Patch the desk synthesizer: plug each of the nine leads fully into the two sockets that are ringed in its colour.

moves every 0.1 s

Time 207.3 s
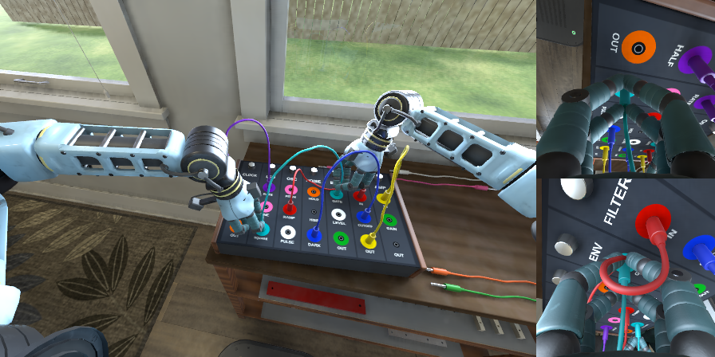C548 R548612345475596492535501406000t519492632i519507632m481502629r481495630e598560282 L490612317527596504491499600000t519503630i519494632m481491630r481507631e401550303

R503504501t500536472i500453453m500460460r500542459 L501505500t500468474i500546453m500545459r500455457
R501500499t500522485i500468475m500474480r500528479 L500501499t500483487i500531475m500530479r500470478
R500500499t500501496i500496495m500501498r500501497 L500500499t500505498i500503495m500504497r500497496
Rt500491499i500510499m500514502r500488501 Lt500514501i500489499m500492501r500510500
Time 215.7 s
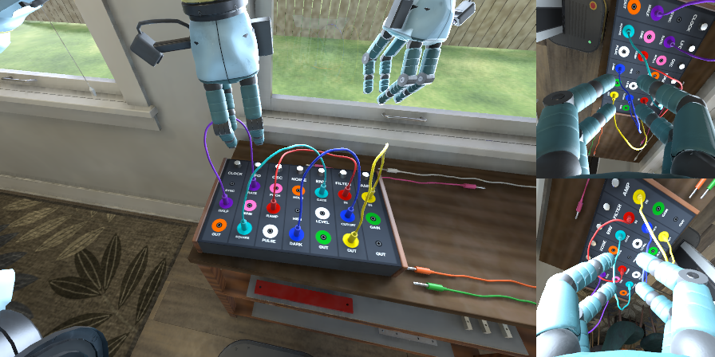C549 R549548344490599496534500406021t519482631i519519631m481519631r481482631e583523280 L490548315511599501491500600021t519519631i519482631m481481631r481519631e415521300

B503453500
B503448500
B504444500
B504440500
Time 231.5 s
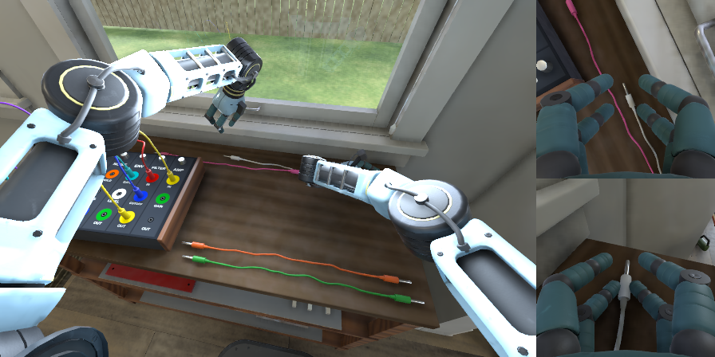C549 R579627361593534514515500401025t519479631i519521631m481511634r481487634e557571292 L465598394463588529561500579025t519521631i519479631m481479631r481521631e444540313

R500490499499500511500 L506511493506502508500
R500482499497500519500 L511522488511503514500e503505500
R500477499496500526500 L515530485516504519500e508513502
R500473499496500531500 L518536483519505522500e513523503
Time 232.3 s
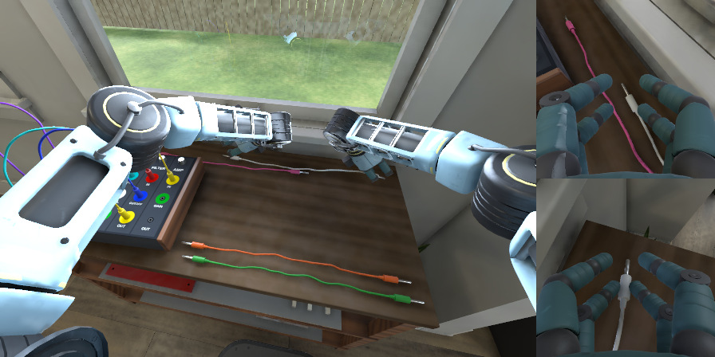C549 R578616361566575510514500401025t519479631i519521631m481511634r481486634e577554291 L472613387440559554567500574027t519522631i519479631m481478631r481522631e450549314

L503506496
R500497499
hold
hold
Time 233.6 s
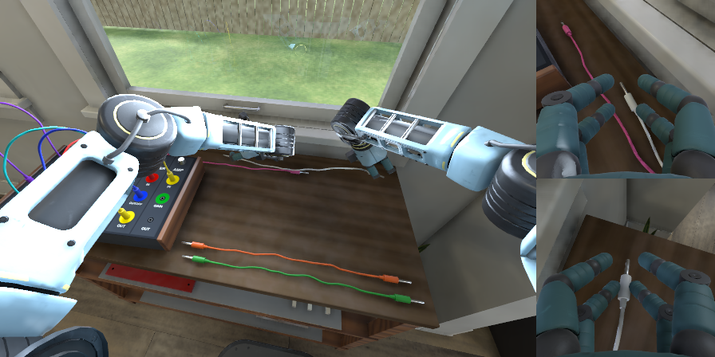C549 R578614361561579509515500401025t519479631i519521631m481511634r481486634e579553290 L473615387440554560571500571021t519519631i519481631m481481631r481519631e450551314

L514509507504527502500t500496500i500505500m500505500r500495500e479502502
L518511509505533503500t500496500i500505500m500505500r500495500e479498501
L520513509505536503500t500496500i500505500m500505500r500495500
L519513508505534502500t500496500i500505500m500505500r500495500
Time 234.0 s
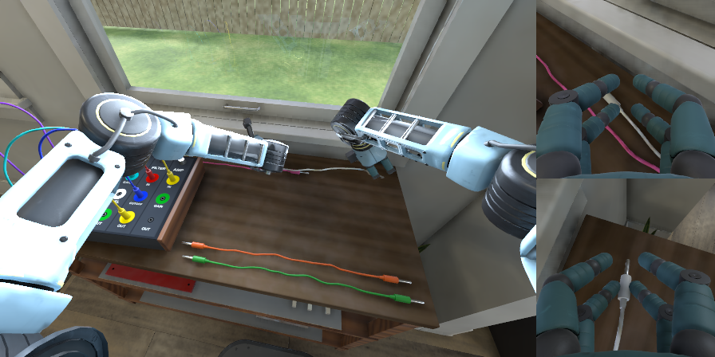C549 R578614361561579509515500401025t519479631i519521631m481511634r481486634e579553290 L479619391462549579590499544011t519514631i519487631m481486631r481514631e444551314

L515513507504529502500t500496500i500505500m500505500r500495500
L511517506502520501500t500496500i500505500m500505500r500495500
L507522506501512501500t500496500i500505500m500505500r500495500
L504522506t500496500i500505500m500505500r500495500
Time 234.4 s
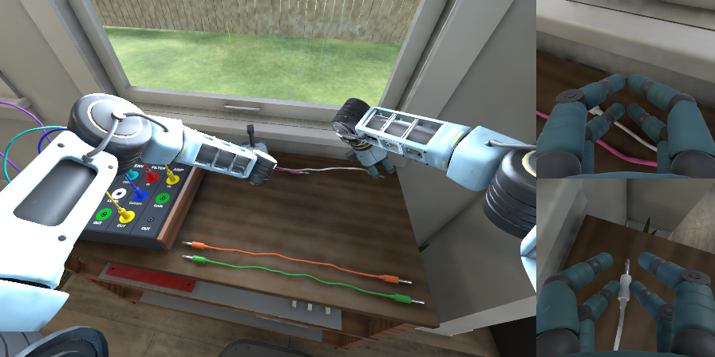C549 R578614361561579509515500401025t519479631i519521631m481511634r481486634e579553290 L484624394483546587598500520001t519510631i519492631m481492631r481508631e441552314

L502519506t500496500r500496500
L501512504t500496501
Lt500491496i500514493m500515492r500485493
Lt500496498i500509496m500509496r500492496
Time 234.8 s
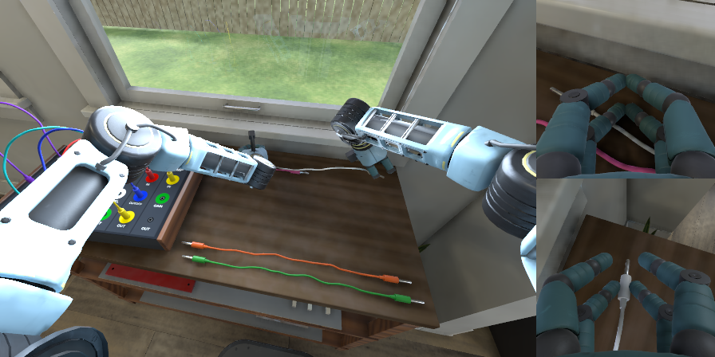C549 R578614361561579509515500401025t519479631i519521631m481511634r481486634e579553290 L484629395484545588598500518000t519506632i519494632m481494632r481506632e442556314

Lt500484490i500527484m500527484r500474484
Lt500472480i500541465m500542465r500459465
Lt500465472i500547450m500548449r500453450
hold
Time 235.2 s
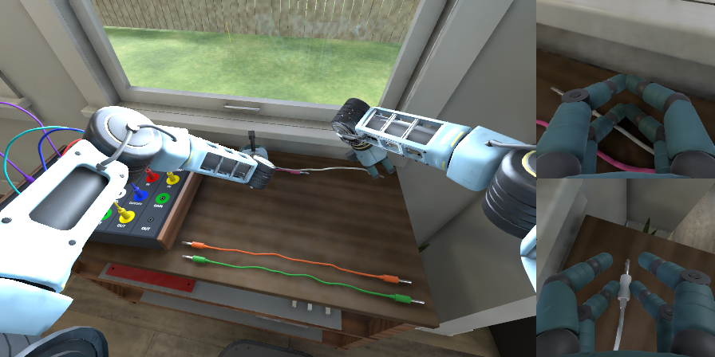C549 R578614361561579509515500401025t519479631i519521631m481511634r481486634e579553290 L485629395484545588598500518000t519504629i519496631m481496631r481505631e442556315

L499500497t500467474m500546450
L498500491499501500500
L497500483497500499500
L495500476495500499500
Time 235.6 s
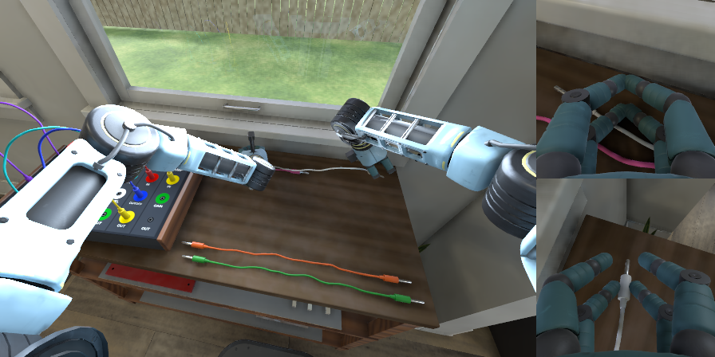C549 R578614361561579509515500401025t519479631i519521631m481511634r481486634e579553290 L484629393485546587599500517000t519504629i519496631m481496631r481505631e441555315

L494500471494500499500
L494500471494500499500
L495501474495500499500
L496501482
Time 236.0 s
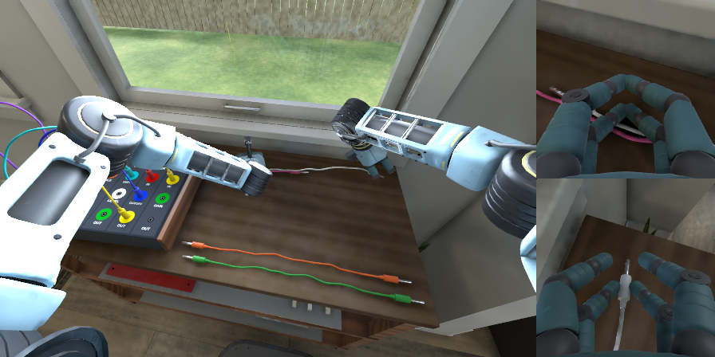C549 R578614361561579509515500401025t519479631i519521631m481511634r481486634e579553290 L483629385486551585599500517000t519504629i519496631m481496631r481505631e436552314

hold
L498501495
hold
hold
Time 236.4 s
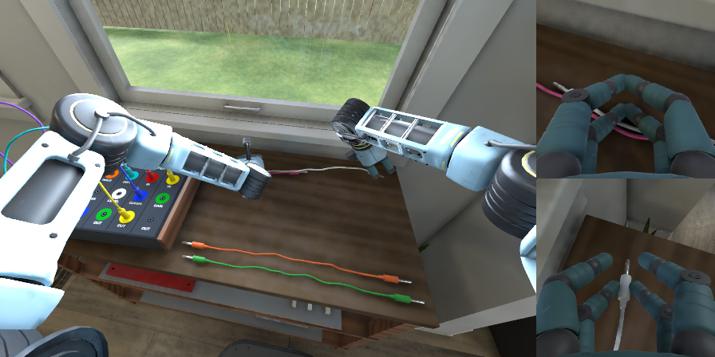C549 R578614361561579509515500401025t519479631i519521631m481511634r481486634e579553290 L482629383486552584599500517000t519504629i519496631m481496631r481505631e435551314

hold
L499501498
L499496498499499500500t500471478i500543457m500543457r500457457
L499486498499497500500t500487491i500525481m500525481r500475481
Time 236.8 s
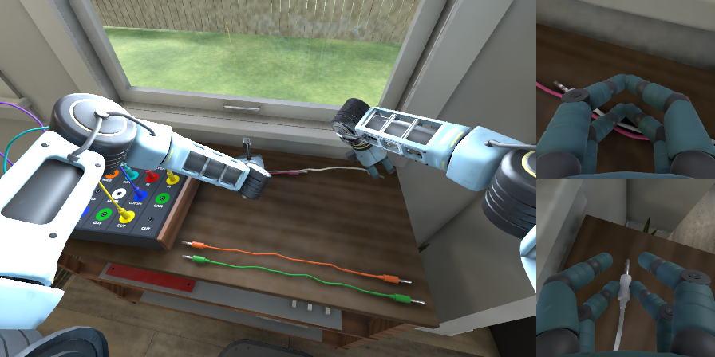C549 R578614361561579509515500401025t519479631i519521631m481511634r481486634e579553290 L482629382486553584598500517000t519504629i519496631m481496631r481505631e435551314

L497478498499492500500t500509500i500495497m500495497r500504497e505489500
L495476496500483500500t500517502i500483500m500483500r500517500e513490500
L493478495500473500500
L491481493500463500500i500486502
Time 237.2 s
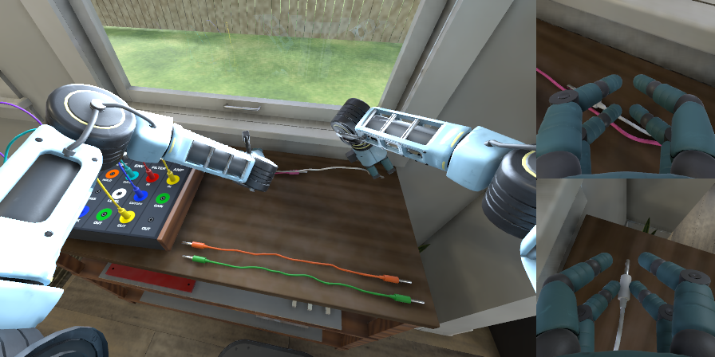C549 R578614361561579509515500401025t519479631i519521631m481511634r481486634e579553290 L480622382473553580595499532017t519518631i519485630m481485630r481516630e438548314

L490484492499458500500
L489485491499455500500
L490487491499460500500
L492490492499467500500
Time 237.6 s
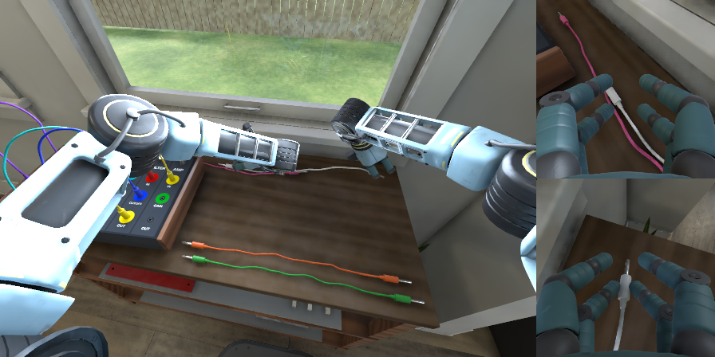C549 R578614361561579509515500401025t519479631i519521631m481511634r481486634e579553290 L476617379440554559570499571026t519522631i519479631m481479631r481522631e449552314

L494493494499478500500
hold
L498498497500495500500
L499499498
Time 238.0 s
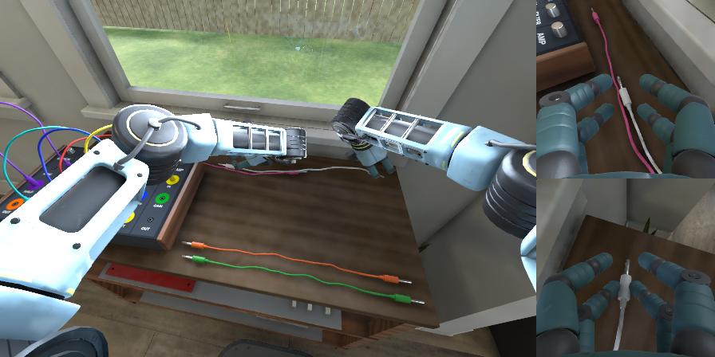C549 R578614361561579509515500401025t519479631i519521631m481511634r481486634e579553290 L475616378430555546555500583027t519522631i519479631m481479631r481522631e454555313

hold
hold
L494506503503501504500t500499500i500501500m500501500r500499500
L487513507506501509500t500495498i500507498m500507498r500493498
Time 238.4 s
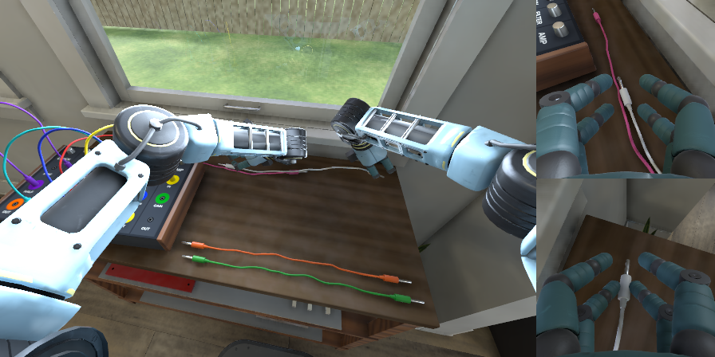C549 R578614361561579509515500401025t519479631i519521631m481511634r481486634e579553290 L474616378429554546555500584026t519522631i519479631m481479631r481522631e455555313

L481524511509501514500t500499500i500501500m500501500r500499500
L478530513511502516500t500494498i500508498m500508498r500492498
L483531510509502512500t500501501i500498501m500498501r500502501
L490526505506502508500r500502501e511533490
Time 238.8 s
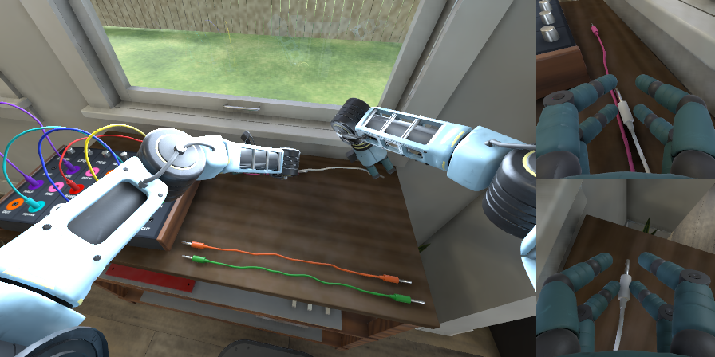C549 R578614361561579509515500401025t519479631i519521631m481511634r481486634e579553290 L468625382423538552556500583017t519517630i519484630m481484630r481516630e459565311

L495517501e506524493
hold
hold
hold
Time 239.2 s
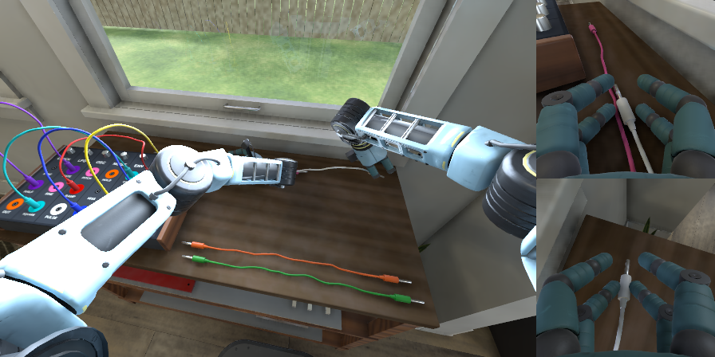C549 R578614361561579509515500401025t519479631i519521631m481511634r481486634e579553290 L467629383422534553556500583023t519520631i519481631m481481631r481520631e461570310

hold
Lt500495500i500505500m500505500r500495500
hold
Lt500494500i500505500m500505500r500495500
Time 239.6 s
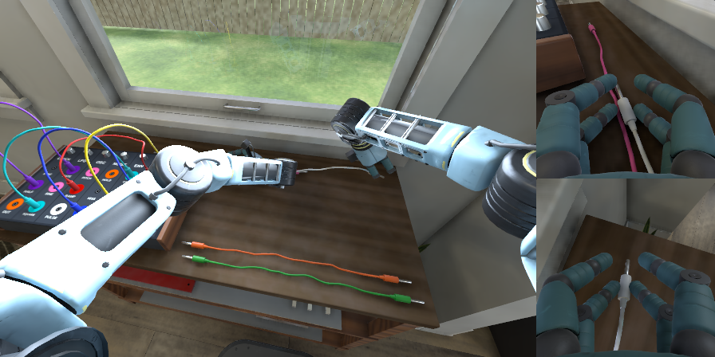C549 R578614361561579509515500401025t519479631i519521631m481511634r481486634e579553290 L467629383422534553557500582014t519515631i519485631m481484631r481516631e460570310

Lt500494500i500505500m500505500r500495500
Lt500495500i500505500m500505500r500499500
Lt500494500i500505500m500506500
Lt500494500i500505500m500507499
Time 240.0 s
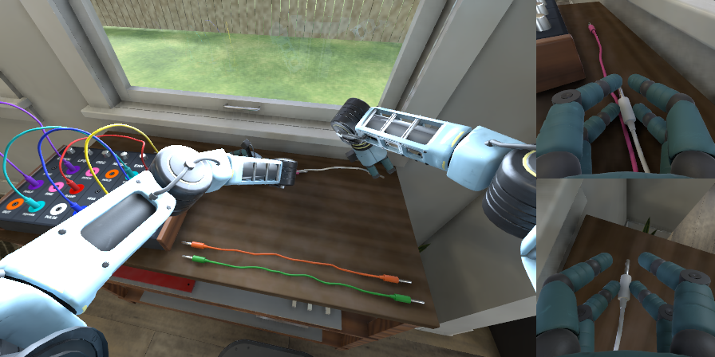C549 R578614361561579509515500401025t519479631i519521631m481511634r481486634e579553290 L467629383422534553557500582003t519509631i519489631m481486632r481516632e460570310

Lt500494500i500505500m500507499
Lt500494500i500505500m500508499
Lt500494500i500505500m500508499
Li500506499m500504498r500498499
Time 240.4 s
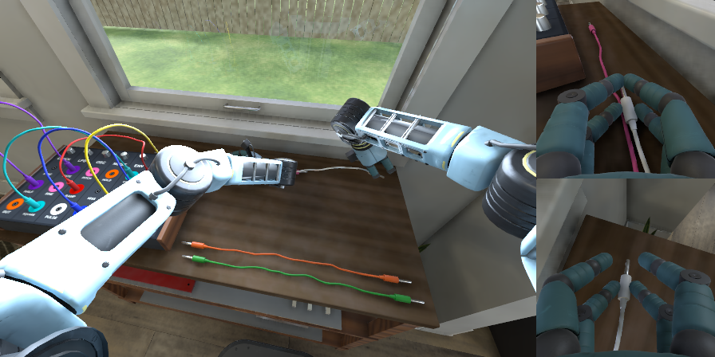C549 R578614361561579509515500401025t519479631i519521631m481511634r481486634e579553290 L467629383422534553557500582000t519504632i519491632m481489633r481518632e460570310

Li500507499m500503498
Li500509498
Lt500487493i500518491m500519492r500483494
Lt500475483i500535475m500537476r500465480
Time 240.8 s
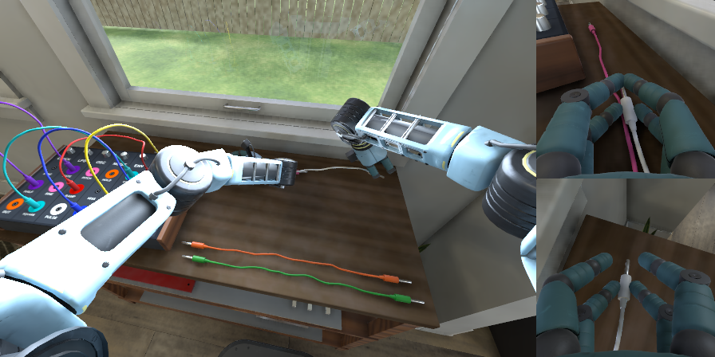C549 R578614361561579509515500401025t519479631i519521631m481511634r481486634e579553290 L467629383422534553557500582000t519503632i519493633m481491632r481516631e460570310

L500494498t500465471i500546454m500548456r500452462
L500489498t500463468i500548448m500549450r500451456
L500489499r500451456
L499492499i500548447
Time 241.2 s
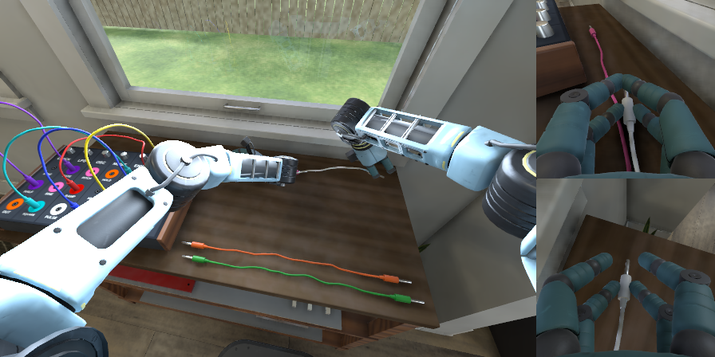C549 R578614361561579509515500401025t519479631i519521631m481511634r481486634e579553290 L467627383423534553557500582000t519501631i519493633m481492632r481515631e460568310

hold
hold
Lt500467472i500547451m500547454r500453460
Lt500472477i500542461m500543463r500458469
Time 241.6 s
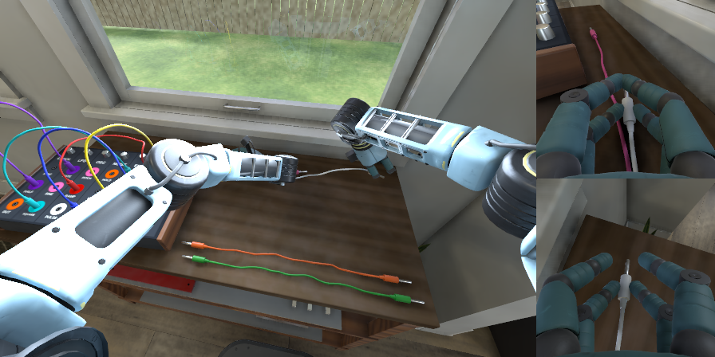C549 R578614361561579509515500401025t519479631i519521631m481511634r481486634e579553290 L467626383422534553557500582000t519501631i519493633m481492632r481515631e459568311

Lt500478484i500535473m500535475r500467480
Lt500505498i500501496m500503497r500498501
Lt500521500i500490498m500504495r500497501
Lt500522501i500489499m500504496r500495501
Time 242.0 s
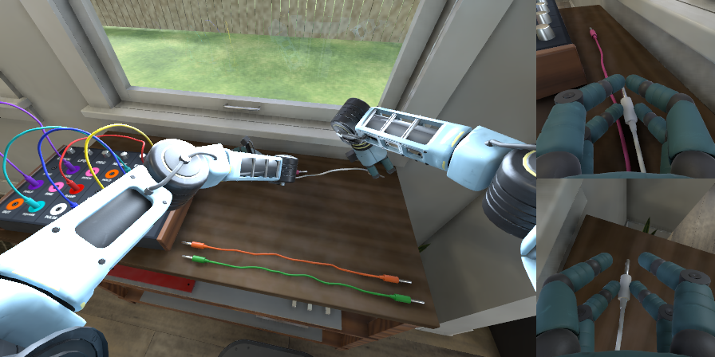C549 R578614361561579509515500401025t519479631i519521631m481511634r481486634e579553290 L467626383422534553557500582007t519512630i519489630m481491630r481517633e459568311

Li500487500m500508494r500491499
Lt500507501i500489501m500511495r500488497
Lm500514495r500486494
hold
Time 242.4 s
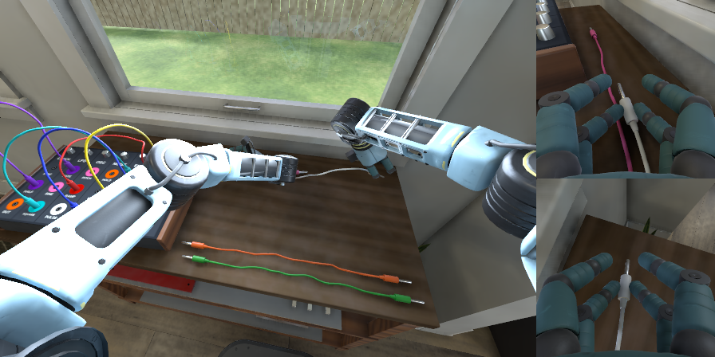C549 R578614361561579509515500401025t519479631i519521631m481511634r481486634e579553290 L467626383422534553557500582030t519524631i519477631m481491630r481516633e459568311

hold
Lm500503500r500497498
Lm500505499r500495497
Lm500508498r500494496
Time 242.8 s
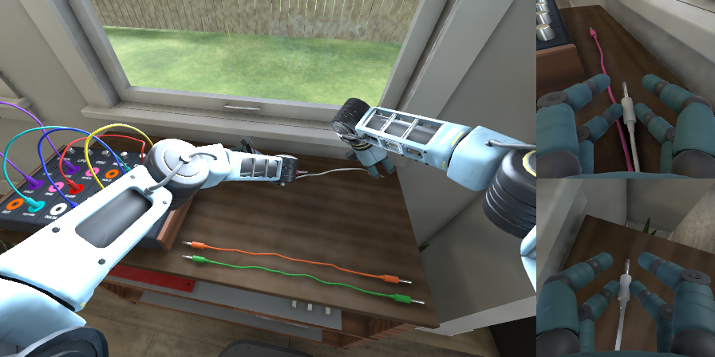C549 R578614361561579509515500401025t519479631i519521631m481511634r481486634e579553290 L467626383422534553557500582031t519524631i519476631m481491631r481517632e459568311

Lm500512497r500492495
Lm500514495r500489495
Lm500515493r500487495
hold
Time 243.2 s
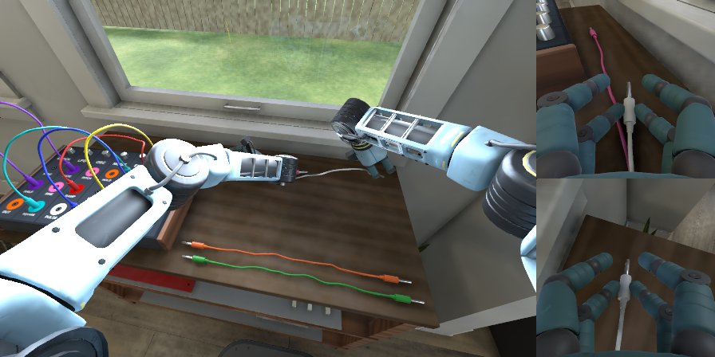C549 R578614361561579509515500401025t519479631i519521631m481511634r481486634e579553290 L467626383422534553557500582032t519524631i519476631m481492632r481517631e459568311

R499496497500501501500 L499496498
R495487494500504504500 L500486498499500499500
R491478490500506507500 L500474495498498496500
R489473488500507509500 L502461489496495490500
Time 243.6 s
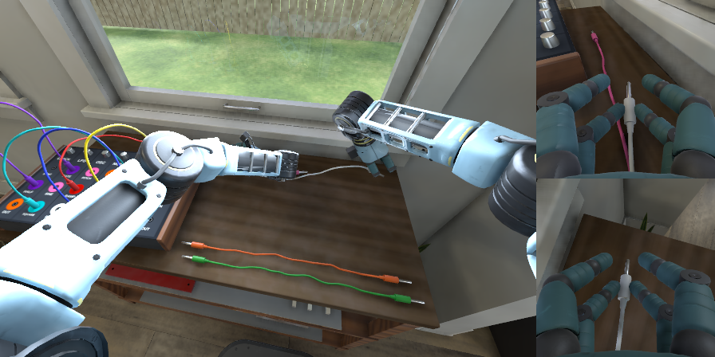C549 R576610359557582507511501401025t519479631i519521631m481511634r481486634e580551289 L467621382423536552556500583032t519524631i519476631m481493632r481517631e457565311

R487468486500508511500 L504452480493492482500
R484462484500510514500 L507446472489488473500
R481455482500511517500 L509444466487485467500
R477450480500510519500 L510443462485484463500e458458499
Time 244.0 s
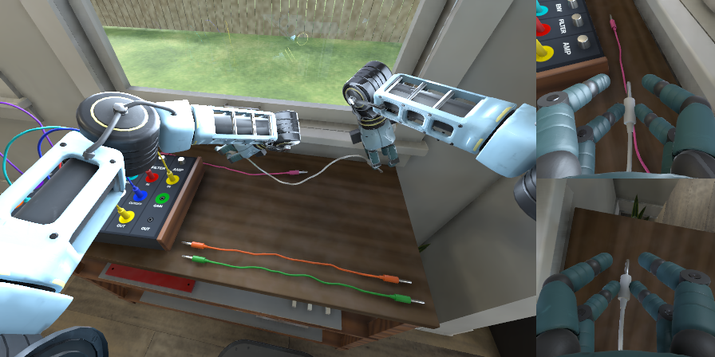C549 R570598354544590502500502400025t519479631i519521631m481511634r481486634e584546287 L470606373432563537544495590032t519524631i519476631m481493632r481517631e446551314

R474447479499508521500 L510442460485483462500e460455494
R472446480499504522500 L511442458486482461500e459458490
R470446481499500523500e509478490 L513442456488480461500e460466488
R469447482499496523500e507477490 L515443453491477461500e459470485
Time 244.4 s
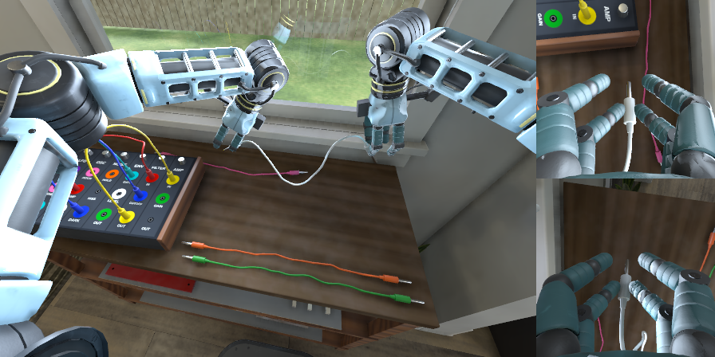C549 R561582349521598500495501400025t519479631i519521631m481511634r481486634e589540284 L474588360460590516523493597032t519524631i519476631m481493632r481517631e432537312

R466449483499492524500 L518444451494474463500e459476483
R465450485500488525500 L521444449498472465500
R464452486501485525500 L523445447502469467500
R465453488501483525500 L525447446504467469500
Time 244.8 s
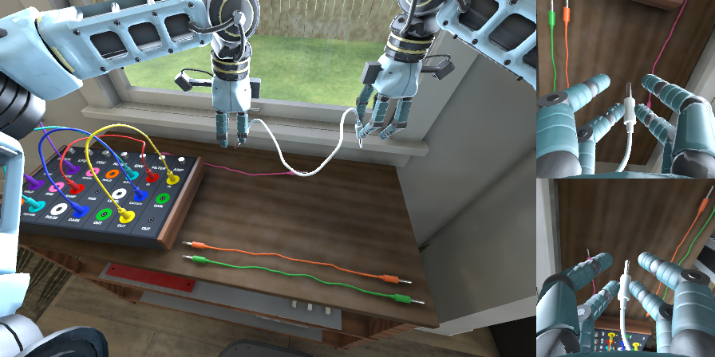C549 R549566344495600501509501400025t519479631i519521631m481511634r481486634e591534282 L481571344494599509489491599032t519524631i519476631m481493632r481517631e419530306

R467457489501483524500 L525448446505466470500
R469461490501484522500 L525450447505467471500
R473467492501486519500 L524455451505469474500
R478473493501488515500 L519464459504475479500
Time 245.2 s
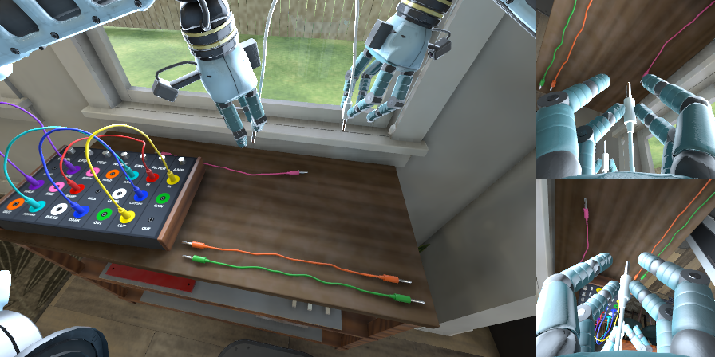C548 R539553341472596499525506403025t519479631i519521631m481511634r481486634e590533282 L490556328520596519453492588032t519524631i519476631m481493632r481517631e409526299

R484480495501491512500 L514474470502482485500
R491488496 L509485482501490491500
L504493492500495495500
hold
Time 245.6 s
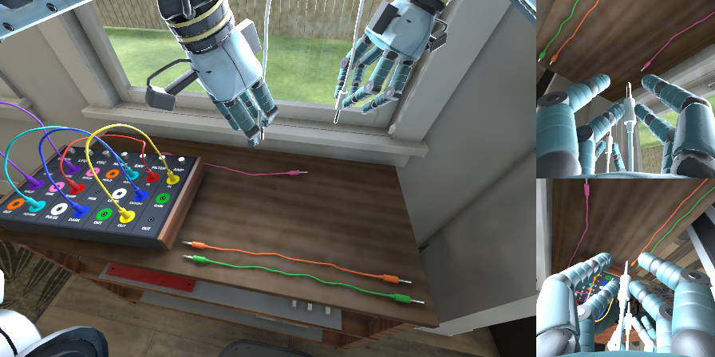C548 R535549341464593498530509405025t519479631i519521631m481511634r481486634e589533282 L493551323527593523442496581032t519524631i519476631m481493632r481517631e406523297

hold
hold
hold
hold
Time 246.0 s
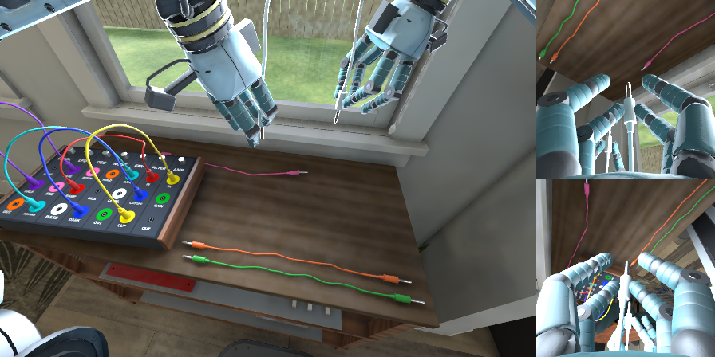C549 R535549340464593498530509405025t519479631i519521631m481511634r481486634e589533282 L493550323528593523442497581032t519524631i519476631m481493632r481517631e406524297

hold
hold
B500501500
B499506500
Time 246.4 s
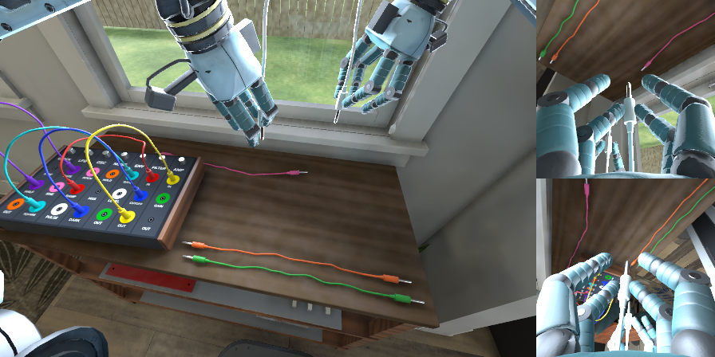C549 R535549340464593498530509405025t519479631i519521631m481511634r481486634e589533282 L493551323527593523442497581032t519524631i519476631m481493632r481517631e406524297

R499499499 B498514500
R497499499 L498499498 B497522500
B496529500
B494536500
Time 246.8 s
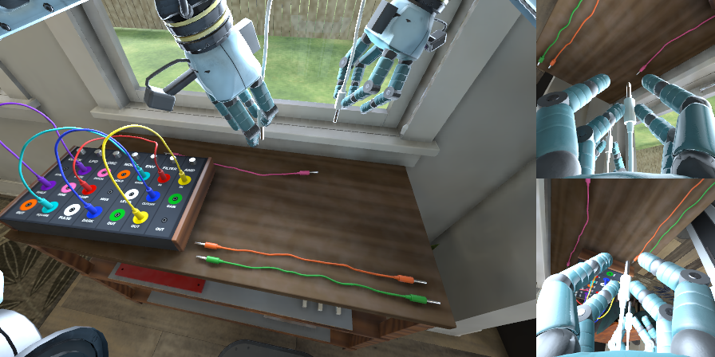C549 R535549341464593498530509405025t519479631i519521631m481511634r481486634e590533282 L493550323527593523442497581032t519524631i519476631m481493632r481517631e408524296

B493542500
B493547500
B493552499
B492557499
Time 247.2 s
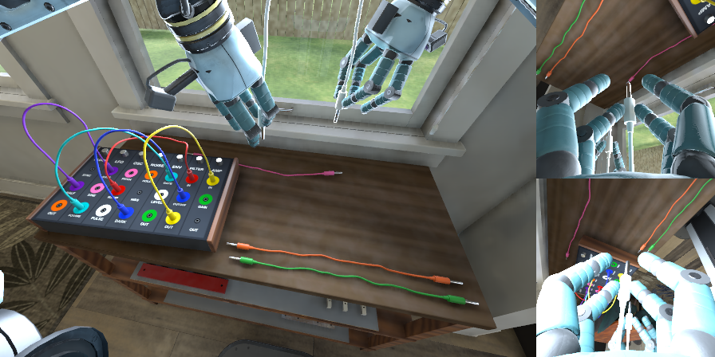C548 R535549341464593498530509405025t519479631i519521631m481511634r481486634e591533282 L493550323527593523442497581032t519524631i519476631m481493632r481517631e409524296

L498500500 B491562500
B490565500
B490566500
B490567500
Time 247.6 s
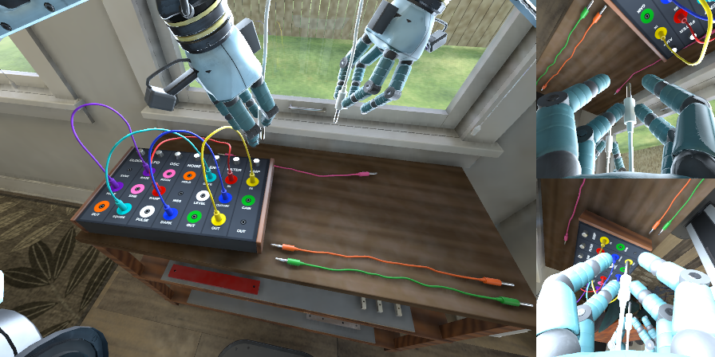C548 R535549341464593498530509405025t519479631i519521631m481511634r481486634e593533282 L493550323528593523442497581032t519524631i519476631m481493632r481517631e410524297

B490568500
B490568499
B490566499
B490564500
